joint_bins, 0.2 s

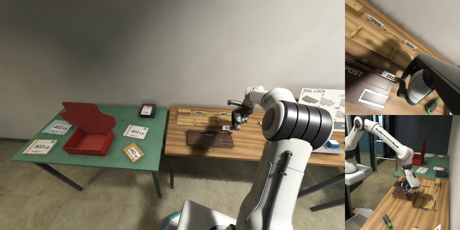R joints 2 37 81 -17 58 -26, 694 -16 66, -42 -11 -90, 90 11 -43, 0, tips 24 56 154, 27 75 156, 9 63 89, -14 60 80, -31 59 72. Torso joints 519. Base. Camera 19 185 742, 67 25 -69, 35 -94 0

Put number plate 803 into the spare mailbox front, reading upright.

132 127 134 119 140 121 0 128 128 128 128 128 128 128 128 128 128 128 128 128 128 128 128 128 128 128
